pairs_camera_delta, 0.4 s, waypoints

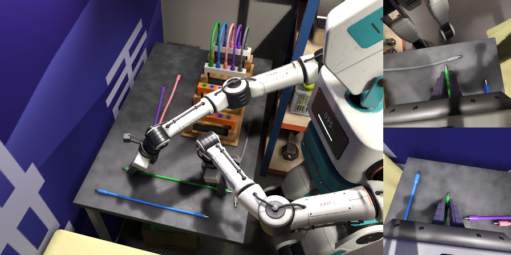R -225 156 1306, -46 48 75, 25 -74 62, 13. L 113 222 1253, 24 67 70, -25 74 -62, 13. Base. Camera 1120, 0 -64 -77

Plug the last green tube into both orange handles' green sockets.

R: position x=+1 y=-32 z=-33 rotation rx=-13.8 ry=+6.1 rz=+5.4 grip=-13 | L: position x=-16 y=-35 z=-27 rotation rx=+4.6 ry=-4.6 rz=+7.9 grip=-12 | base forward=+0 left=+0 turn_left=+0.0
